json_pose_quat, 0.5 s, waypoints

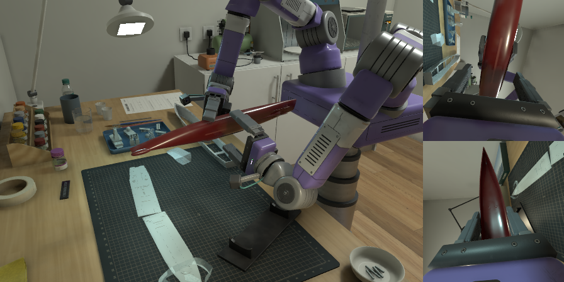R 545 77 200, 55 82 -19, 5 -25 -97, 56. L 488 105 190, 16 -95 25, -4 25 97, 94. Camera 856 795 547, -37 -82 -44, -91 41 0
{"right": {"position": [0.545, 0.077, 0.200], "rotation": [0.590, -0.755, 0.157, -0.239], "gripper": 0.056}, "left": {"position": [0.488, 0.105, 0.190], "rotation": [0.789, 0.609, 0.053, 0.067], "gripper": 0.094}}

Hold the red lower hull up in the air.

{"right": {"gripper": 0.047}, "left": {"position": [0.493, 0.086, 0.196], "rotation": [0.786, 0.613, 0.052, 0.068], "gripper": 0.055}}
